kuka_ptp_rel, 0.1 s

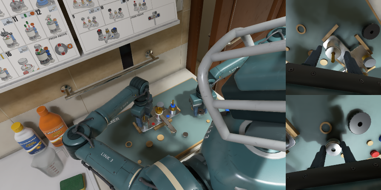R joints 102 45 -122 121 -95 66 -88, 370 -181 877, 0 0 -100, -31 -95 0, 41. L joints 86 27 -92 96 -94 86 -80, 459 81 922, 0 0 -100, 52 -85 0, 61. Torso joints 398. Base. Camera -57 310 1661, 63 -29 -72, -50 -86 -9

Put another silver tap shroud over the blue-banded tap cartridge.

R: PTP_REL {A1 1.14, A2 -1.65, A3 1.88, A4 -1.54, A5 2.88, A6 1.59, A7 -0.58}
R: GRIP(31.1)
L: PTP_REL {A1 0.61, A2 1.01, A3 0.40, A4 -0.21, A5 0.68, A6 0.54, A7 -2.87}
